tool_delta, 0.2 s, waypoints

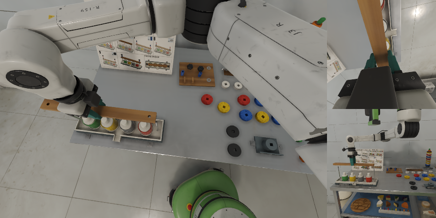R -224 384 145, 0 100 0, -12 0 -99, 35. Base. Head -24 69. Camera 582, 0 93 36, 100 0 0

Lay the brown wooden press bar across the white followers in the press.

R521508506500501500465 B500500500
